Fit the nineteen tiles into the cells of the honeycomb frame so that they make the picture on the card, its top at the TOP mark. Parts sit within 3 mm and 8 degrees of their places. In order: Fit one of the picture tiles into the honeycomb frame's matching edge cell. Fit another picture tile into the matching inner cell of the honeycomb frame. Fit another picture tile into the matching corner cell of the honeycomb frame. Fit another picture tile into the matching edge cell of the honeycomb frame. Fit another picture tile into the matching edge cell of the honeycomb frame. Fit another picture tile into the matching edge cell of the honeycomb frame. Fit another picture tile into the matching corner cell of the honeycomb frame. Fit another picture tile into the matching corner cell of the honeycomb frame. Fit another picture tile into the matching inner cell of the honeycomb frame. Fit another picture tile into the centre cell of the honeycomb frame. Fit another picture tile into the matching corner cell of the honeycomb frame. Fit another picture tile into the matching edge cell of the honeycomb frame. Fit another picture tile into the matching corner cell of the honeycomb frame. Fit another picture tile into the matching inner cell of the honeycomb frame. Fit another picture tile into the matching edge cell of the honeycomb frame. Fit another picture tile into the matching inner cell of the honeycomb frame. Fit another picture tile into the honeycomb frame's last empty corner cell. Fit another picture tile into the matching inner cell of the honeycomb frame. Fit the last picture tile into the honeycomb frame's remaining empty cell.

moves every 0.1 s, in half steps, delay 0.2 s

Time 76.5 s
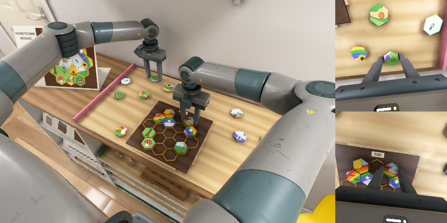C549 R521661373500600500587500451053e577574312 L480662447500600500412500547056e409578402

hold
R498490498 L501490496
R500478498 L499476494500498500500
R508468500 L502462480500488500500
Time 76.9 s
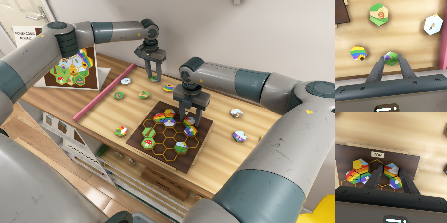C549 R521661373500600500587500451056e577574312 L480662447500600501412499547045e409578402

R522462503 L503454458500474500500
R540464505 L506458428500456500500
R557472509 L507470395498436500500
R571482512 L510480373498422500500
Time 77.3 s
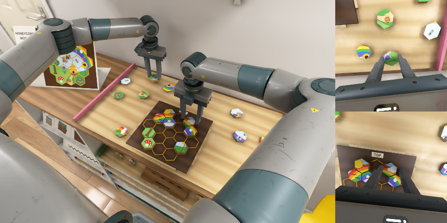C549 R523656374500600500587500451056e577571311 L481656443500600501408499539045e407575403

R579490514500498500500 L511490359498412500500
R581494514 L513496353498408500500
R583498515 L513498351498406500500e502494500
R580498516e514502485 L513498351498406500500
